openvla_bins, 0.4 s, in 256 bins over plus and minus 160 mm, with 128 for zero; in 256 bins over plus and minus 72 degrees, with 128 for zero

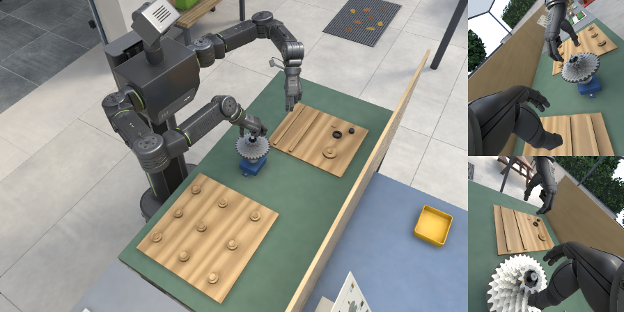R 68 -82 1420, 5 61 79, 99 -10 2, 60, tips 12 3 105, 20 76 105, 5 76 105, -8 34 55, -18 33 50. L 215 -206 1495, 5 63 78, 1 -78 63, 49, tips 13 -9 105, 20 -70 106, 5 -70 105, -9 -34 55, -18 -33 50. Base. Camera 1259, -4 -62 -78

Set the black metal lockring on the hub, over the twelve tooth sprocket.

105 174 89 127 131 132 188 128 128 128 128 128 128 128 128 128 128 128 128 128 128 128 128 128 128 128 128 128 155 128 128 128 128 128 128 128 128 128 128 128 128 128 128 128 128 128 128
